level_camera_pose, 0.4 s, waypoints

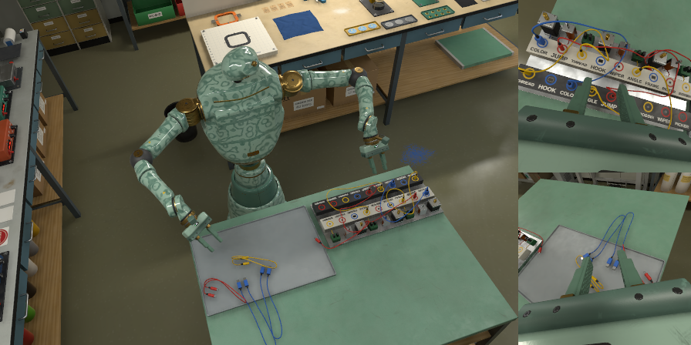R -297 1395 820, 66 58 -49, -60 1 -80, 40. L 392 1456 1191, 24 78 -58, -93 1 -37, 40. Base. Camera 1640, -7 77 64, 100 9 0
R426849455566558451440501420040 L598864548524578442407501463040 B500500500

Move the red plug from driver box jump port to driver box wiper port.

L588879550516582445404499471040
